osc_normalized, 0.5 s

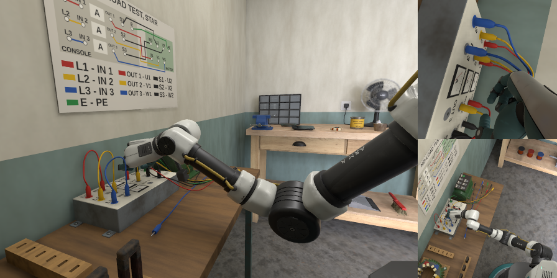R 674 -428 111, 57 -63 -53, 74 67 1, 9, tips 18 30 107, 18 64 108, 6 43 74, -10 40 64, -21 39 59. Base. Camera 291 123 306, 25 -95 -17, -97 -25 -2

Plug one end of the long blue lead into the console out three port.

[-0.169, 0.131, 0.000, 0.372, 0.118, -0.194, 0.84, 0.000, 0.000, 0.000, 0.000, 0.000, 0.000, 0.000, -0.001, 0.006, 0.000, 0.000, 0.000, 0.000, 0.000, 0.000, 0.000, 0.000, 0.000]
